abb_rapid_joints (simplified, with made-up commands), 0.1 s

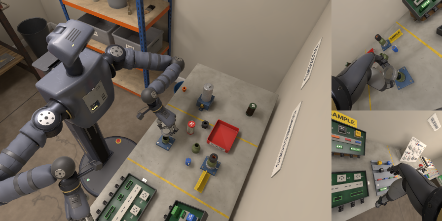R joints 68 89 -49 135 -114 99 -100, 403 -401 237, 0 0 -100, 77 -64 0, 96, tips 15 -12 123, 21 106 124, 4 106 125, -13 107 122, -28 104 102. L joints 69 40 -74 134 42 -100 82, 440 101 127, -1 1 -100, -100 2 1, 46, tips 17 -16 124, 23 -77 125, 6 -77 125, -10 -43 56, -22 -42 51. Torso joints 731. Base. Camera 738 -434 1141, -29 51 -81, 87 50 0
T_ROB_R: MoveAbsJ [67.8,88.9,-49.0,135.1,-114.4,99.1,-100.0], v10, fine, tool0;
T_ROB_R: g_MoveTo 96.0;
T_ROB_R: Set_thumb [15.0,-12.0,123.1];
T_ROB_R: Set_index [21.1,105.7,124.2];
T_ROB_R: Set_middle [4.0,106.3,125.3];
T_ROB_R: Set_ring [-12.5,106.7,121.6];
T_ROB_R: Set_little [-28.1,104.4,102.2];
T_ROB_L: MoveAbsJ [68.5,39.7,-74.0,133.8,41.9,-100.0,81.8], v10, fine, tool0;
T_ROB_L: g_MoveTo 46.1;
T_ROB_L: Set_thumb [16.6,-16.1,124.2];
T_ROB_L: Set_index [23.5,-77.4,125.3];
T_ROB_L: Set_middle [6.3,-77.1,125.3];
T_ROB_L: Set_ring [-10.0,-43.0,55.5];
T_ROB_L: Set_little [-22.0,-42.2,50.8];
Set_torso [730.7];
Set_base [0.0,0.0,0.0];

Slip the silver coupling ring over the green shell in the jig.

T_ROB_R: MoveAbsJ [67.8,89.0,-49.0,135.1,-114.3,99.0,-100.0], v10, fine, tool0;
T_ROB_L: MoveAbsJ [64.3,39.7,-77.3,132.7,35.7,-96.8,82.1], v300, fine, tool0;
T_ROB_L: g_MoveTo 31.1;
T_ROB_L: Set_thumb [18.3,-41.3,118.3];
T_ROB_L: Set_index [21.5,-63.3,122.5];
T_ROB_L: Set_middle [6.5,-65.2,122.3];
T_ROB_L: Set_ring [-10.1,-43.2,55.2];
T_ROB_L: Set_little [-21.7,-42.2,50.8];
Set_base [-0.1,0.0,0.0];
